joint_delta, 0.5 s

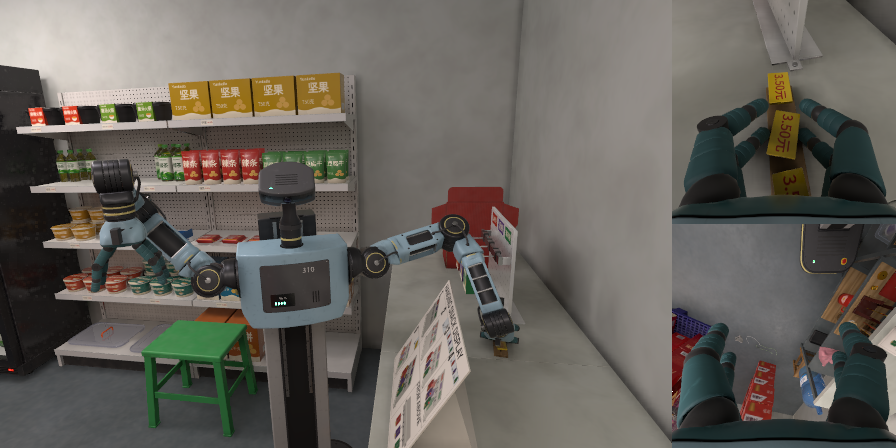R joints 19 138 11 98 -37 110 104, 303 -365 392, 0 0 -100, 0 100 0, 112, tips 19 -66 131, 19 66 131, -19 66 131, -19 -66 131. L joints 17 109 -55 107 -110 98 64, 160 631 31, -65 50 -57, 60 80 1, 31, tips 19 24 131, 19 -24 131, -19 -25 131, -19 24 131. Torso joints 635. Base. Camera 1172 -86 701, -95 19 -25, 20 98 -4

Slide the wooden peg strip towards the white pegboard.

R500500501500501500500500i500500500m500500500 L500504496515509502511504t500506500i500494500m500496499r500503500 B500500500
